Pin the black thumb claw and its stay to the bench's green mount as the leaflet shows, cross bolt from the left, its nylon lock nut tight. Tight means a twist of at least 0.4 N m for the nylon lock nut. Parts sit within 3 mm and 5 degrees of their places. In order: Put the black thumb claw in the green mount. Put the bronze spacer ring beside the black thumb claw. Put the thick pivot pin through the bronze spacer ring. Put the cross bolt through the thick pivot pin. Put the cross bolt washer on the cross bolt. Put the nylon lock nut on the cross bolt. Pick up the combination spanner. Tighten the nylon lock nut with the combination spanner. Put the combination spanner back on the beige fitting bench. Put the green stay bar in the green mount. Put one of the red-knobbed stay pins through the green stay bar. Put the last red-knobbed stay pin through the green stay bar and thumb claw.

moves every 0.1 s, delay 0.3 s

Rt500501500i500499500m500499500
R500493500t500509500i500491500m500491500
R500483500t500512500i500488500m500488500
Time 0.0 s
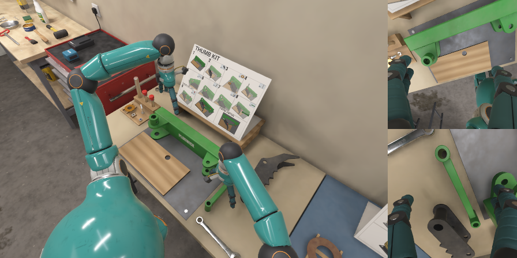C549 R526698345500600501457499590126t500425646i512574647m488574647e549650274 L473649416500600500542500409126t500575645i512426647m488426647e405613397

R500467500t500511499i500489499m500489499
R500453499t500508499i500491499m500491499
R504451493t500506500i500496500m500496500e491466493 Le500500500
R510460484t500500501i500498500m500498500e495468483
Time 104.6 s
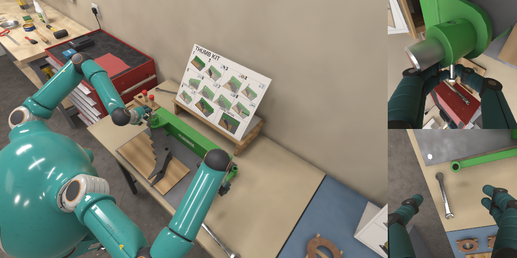C549 R514684328500600500579500562098t500442646i512557647m488557647e473649270 L440695438522567570447569451004t500511645i512490646m488490646e381629450

hold
Lt500493497i500505498m500505498
Lt500501500i500501500m500501500
Lt500502500i500499500m500499500
Lt500502500i500497500m500497500
Lt500503500i500496500m500496500
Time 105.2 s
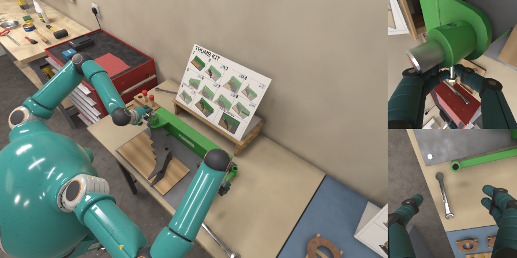C549 R514684328500600500579500562098t500442646i512557647m488557647e473649270 L440695438523567570447569451005t500511645i512489646m488490646e381629450

Lt500507500i500492500m500492500
Lt500515500i500485500m500485500
Li500488500
Li500492500m500491500
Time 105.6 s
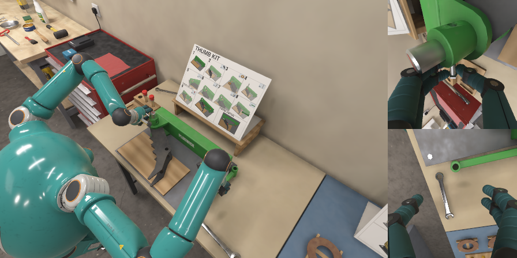C549 R514684328500600500579500562098t500442646i512557647m488557647e473649270 L440695438523567570447569451012t500515646i512486647m488487647e381629450

hold
hold
hold
hold
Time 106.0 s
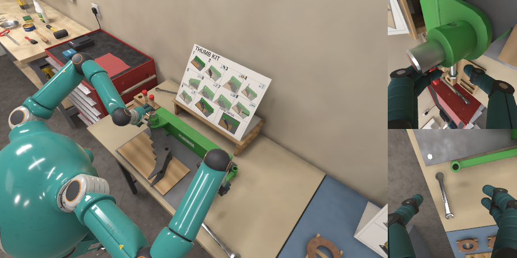C549 R514684328500600500579500562098t500442646i512557647m488557647e473649270 L440695438523567570447569451039t500529646i512473647m488473647e381629450

hold
L496499502
L492499505
L487498509
L484497512
L483498514
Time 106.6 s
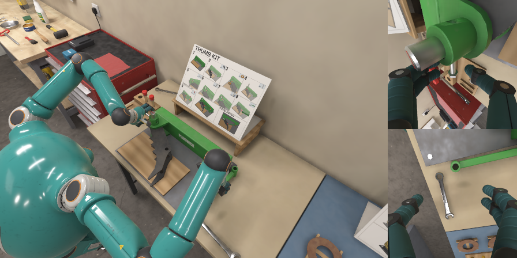C549 R514684328500600500579500562098t500442646i512557647m488557647e473649270 L439694439523567570447569451040t500529646i512472647m488472647e380629451

L483501514
L486506510497503497500
L489509506494506493500
L491511501492509490500
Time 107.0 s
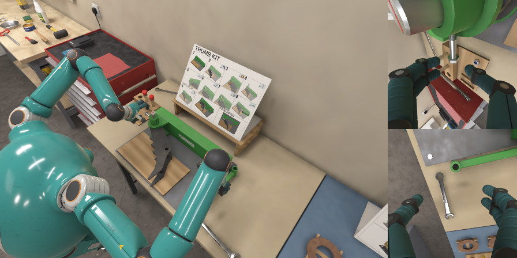C549 R514684328500600500579500562098t500442646i512557647m488557647e473649270 L431694445523567570447569451040t500529646i512472647m488472647e373628457

L493512497490511489500
L497510496491509491500
L500506495494506494500
L503503494
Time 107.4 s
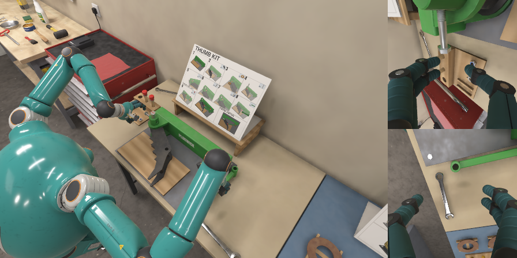C549 R514684328500600500579500562098t500442646i512557647m488557647e473649270 L428698445541571558450570449040t500529646i512472647m488472647e361631467

L504501494
L504499494
L504499493
L504499493
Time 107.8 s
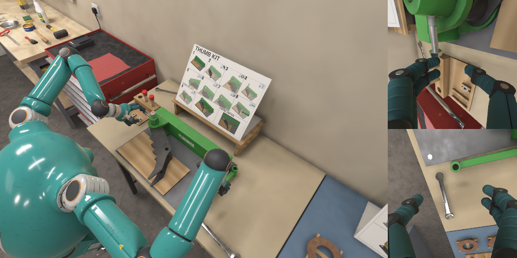C549 R514684328500600500579500562098t500442646i512557647m488557647e473649270 L429700443547571552451570448040t500529646i512472647m488472647e359634469

L504499493
L503499495
L503500497
L502500498
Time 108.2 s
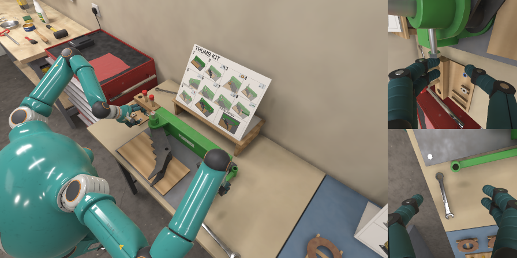C549 R514684328500600500579500562098t500442646i512557647m488557647e473649270 L430700440547571552451570448040t500529646i512472647m488472647e362633467

L502500498
hold
L501500499
L501500499
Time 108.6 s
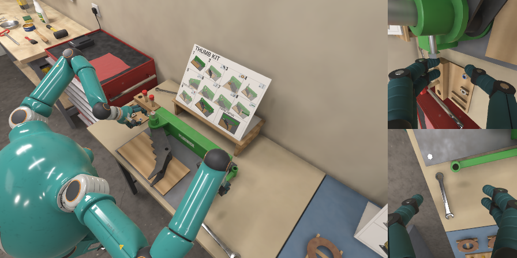C549 R514684328500600500579500562098t500442646i512557647m488557647e473649270 L431700439547571552451570448040t500529646i512472647m488472647e364633466

hold
L501500499500501500500
hold
hold
hold
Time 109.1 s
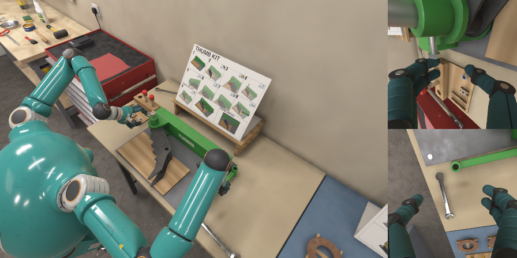C549 R514684328500600500579500562098t500442646i512557647m488557647e473649270 L431700438547571552451570448040t500529646i512472647m488472647e364633466

hold
L501500498500501500500
hold
L502500498
L502500498500501500500
hold
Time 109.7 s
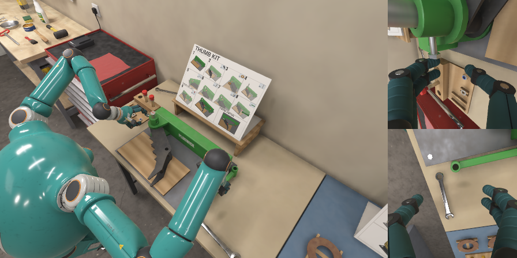C549 R514684328500600500579500562098t500442646i512557647m488557647e473649270 L431700438548571552451570448040t500529646i512472647m488472647e364633466

hold
hold
hold
Li500499500
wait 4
L502500499
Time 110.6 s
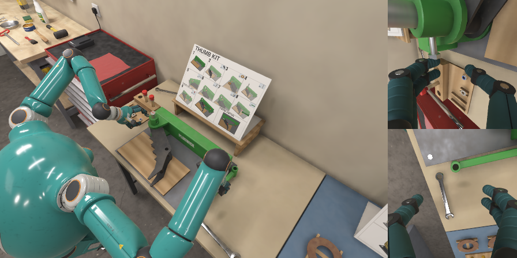C549 R514684328500600500579500562098t500442646i512557647m488557647e473649270 L431700438548571551451570448040t500529646i512472646m488472647e364633466

L502500500
L502500501
hold
L501499500
L501499500e500496497
hold
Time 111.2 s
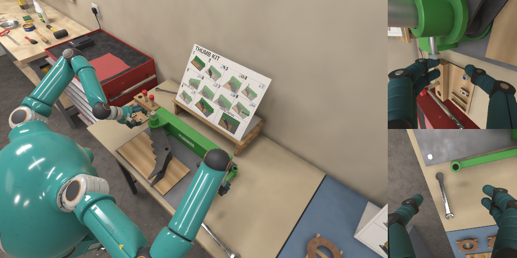C549 R514684328500600500579500562098t500442646i512557647m488557647e473649270 L431700439548571551451570448040t500529646i512472646m488472647e363633467

hold
L501500500500500500500
hold
hold
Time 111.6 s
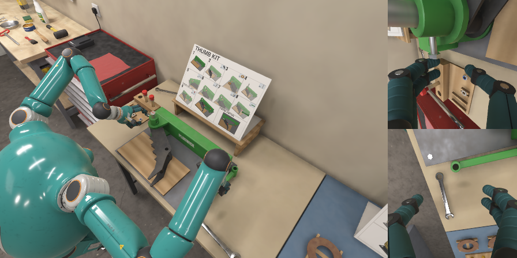C549 R514684328500600500579500562098t500442646i512557647m488557647e474650270 L431699439548571551451570448040t500529646i512472646m488472647e363632466

L501500499
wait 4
L501500498
L501500497
Li500499501
L502499498
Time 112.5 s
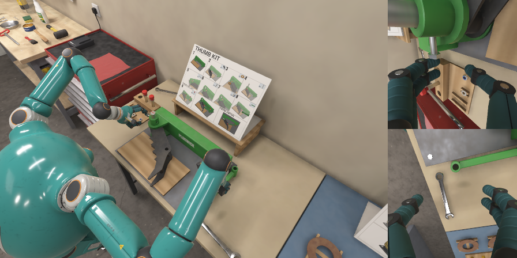C549 R514684328500600500579500562098t500442646i512557647m488557647e474650270 L431700439548571551451570448040t500529646i512472646m488472647e363633466

hold
L502500498
hold
hold
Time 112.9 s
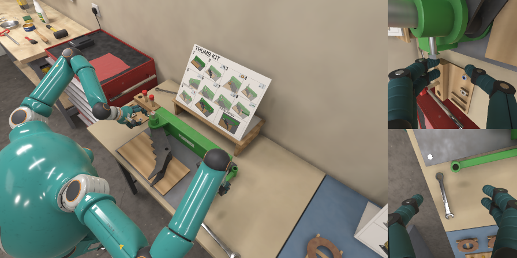C549 R514684328500600500579500562098t500442646i512557647m488557647e474650270 L431699438548571552451570448040t500529646i512472647m488472647e364632466

hold
Li500500499
hold
hold
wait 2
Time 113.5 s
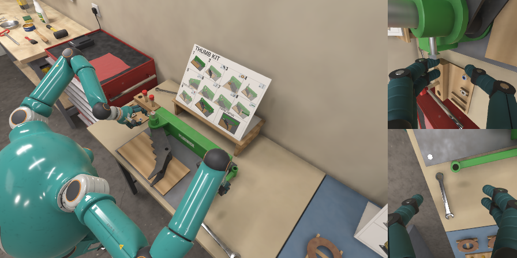C549 R514684328500600500579500562098t500442646i512557647m488557647e474650270 L431700438548571552452570448040t500529646i512472647m488472647e364633466

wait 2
L502500499i500499501
L502500500
hold
L501500500
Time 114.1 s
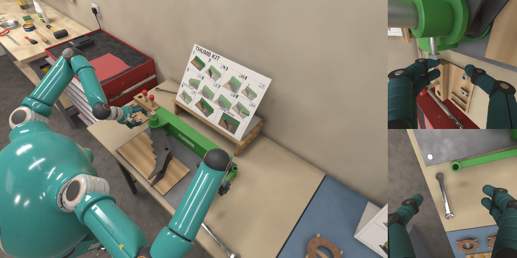C549 R514684328500600500579500562098t500442646i512557647m488557647e474650270 L431700438548571551452570448040t500529646i512472646m488472647e364633466

L501500500
hold
hold
L501501500
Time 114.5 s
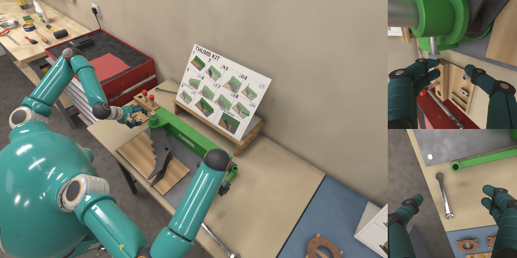C549 R514684328500600500579500562098t500442646i512557647m488557647e474650270 L432700439548571551451570448040t500529646i512472647m488472647e363633466

hold
Li500499500
hold
L501500499
hold
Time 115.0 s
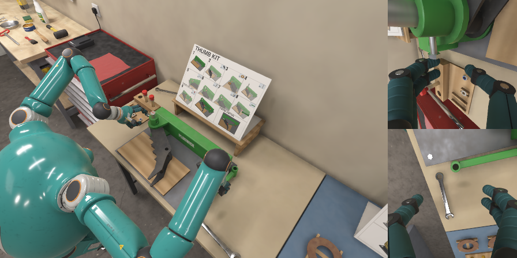C549 R514684328500600500579500562098t500442646i512557647m488557647e474650270 L432700439548571551451570448040t500529646i512472647m488472647e363633466

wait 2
L502500500
L503501500
hold
L503502499
Li500499500
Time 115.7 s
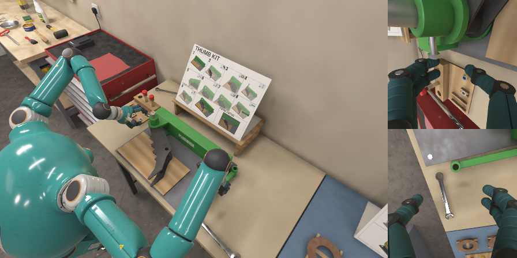C549 R514684328500600500579500562098t500442646i512557647m488557647e474650270 L432700439548571551451570448040t500529646i512472647m488472647e363633466

Li500499500
Li500500501
Li500500501
hold
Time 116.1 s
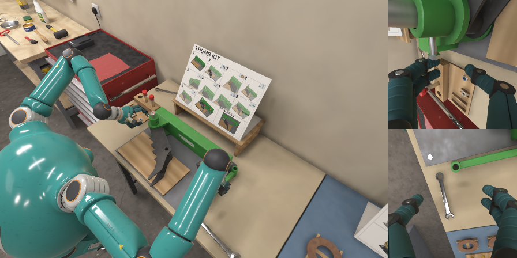C549 R513684328500600500579500562098t500442646i512557647m488557647e474650270 L432700439548571552452570448040t500529646i512472647m488472647e364633466

hold
Li500500499
L503501498
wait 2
Li500500501
L502500498
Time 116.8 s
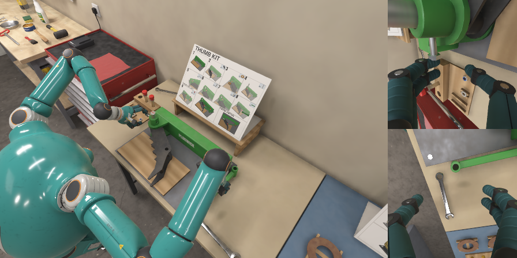C549 R513684328500600500579500562098t500442646i512557647m488557647e474650270 L432700439548571552452570448040t500529646i512472646m488472647e364633466

L501500499
hold
L501500499
L500500500i500499501
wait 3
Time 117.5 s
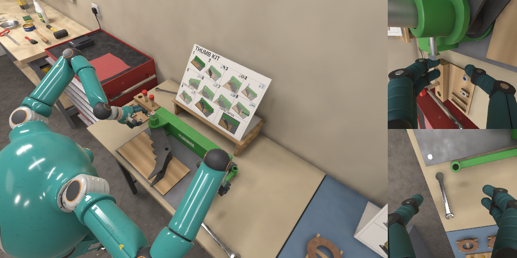C549 R514684328500600500579500562098t500442646i512557647m488557647e474650270 L432700439548571551452570448040t500529646i512472647m488472647e363633466

Li500501499
hold
hold
hold
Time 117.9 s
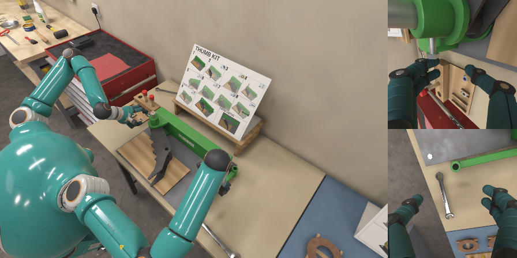C549 R514684328500600500579500562098t500442646i512557647m488557647e474650270 L432700439548571551451570448040t500529646i512472646m488472647e363633466

L500500499
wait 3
L501500500
L502499499
L502499498
L502498497
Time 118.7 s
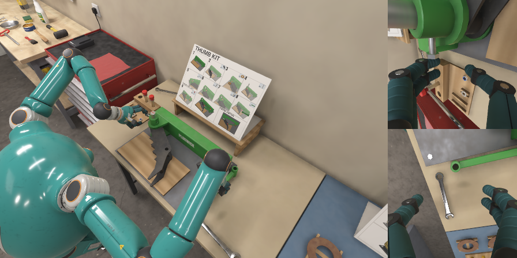C549 R514684328500600500579500562098t500442646i512557647m488557647e474650270 L432700439548571551451570448040t500529646i512472646m488472647e364633466

L502498498
L502499499
L501500499
hold
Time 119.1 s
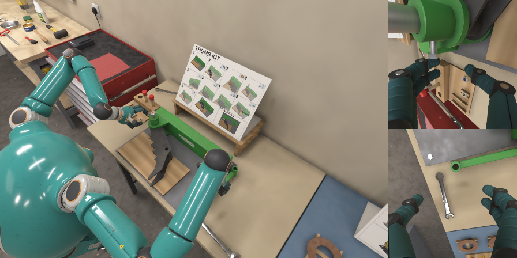C549 R514684328500600500579500562098t500442646i512557647m488557647e474650270 L433699438548571551451570448040t500529646i512472646m488472647e365633465

hold
L501500499
L503500498
L504500496
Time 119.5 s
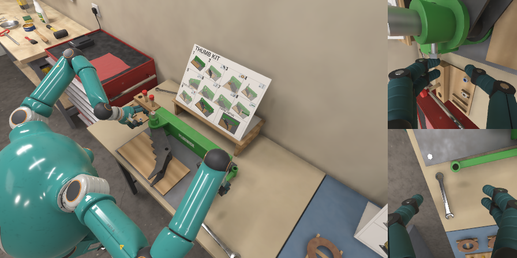C549 R514684328500600500579500562098t500442646i512557647m488557647e474650270 L433699438548571551451570448040t500529646i512472646m488472647e365633465

L505500495
L505500495
L504500497
L502500498
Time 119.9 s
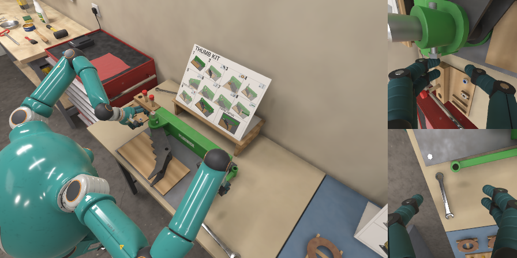C549 R514684328500600500579500562098t500442646i512557647m488557647e474650270 L435699436548571551451570448040t500529646i512472646m488472647e367633464

L501500499
L501500499
hold
hold
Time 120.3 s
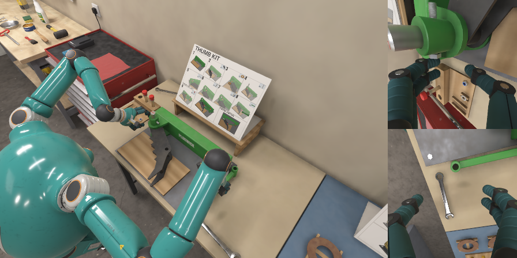C549 R514684328500600500579500562098t500442646i512557647m488557647e474650270 L436699435548571551451570448040t500529646i512472646m488472647e368633463

R500499500 L500499500
R500493499e497487498 L500492500501500500500e500500501
R500483499501500499500e493470497 L500481499502500499500i500499500e498497501
R499475499e490459496 L500473499e494490499
R498474499e492460498 L499473500e492487498
R499474500500500500500e495464499 L499473500500500499500e490483496
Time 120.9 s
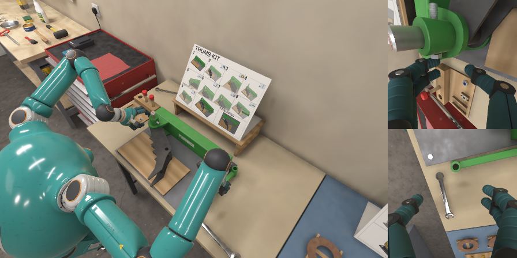C549 R514681328500600501579499562098t500442646i512557647m488557647e472644269 L436696435548570552451571449040t500529646i512472646m488472647e368632463

R501481501e497470500 L499480500e490485495
R501486501e499476500 L500487500500500501500e491489494
R502497501499500501500e502484502 L501497501499500502500e492495494
R502504501498500501500 L501505501498500501500e495503498
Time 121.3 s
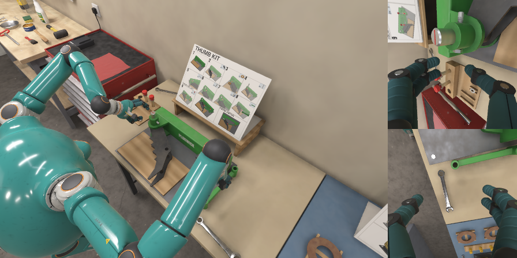C549 R513670328501600502579498562098t500442646i512557647m488557647e470628269 L436684435549569553452572450040t500529646i512472646m488472647e364625462

L501507501
hold
L500496500
hold
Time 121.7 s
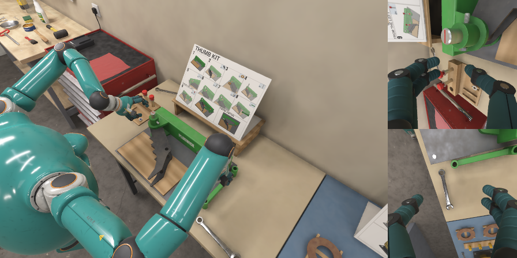C549 R514668328500600500579500562098t500442646i512557647m488557647e471624270 L436683435548571552451570448040t500529646i512472646m488472647e362625461

Rt500499500i500501500m500501500
Rt500495501i500505501m500504501
Rt500490501i500511501m500510501
Rt500486500i500514500m500511501
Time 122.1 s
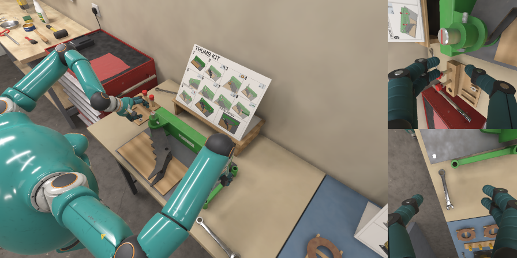C549 R514668328500600500579500562098t500442646i512557647m488557647e470624269 L436683435548571552451570448040t500529646i512472646m488472647e362625461

Rt500491500i500511499m500512499
Rt500493499
hold
hold
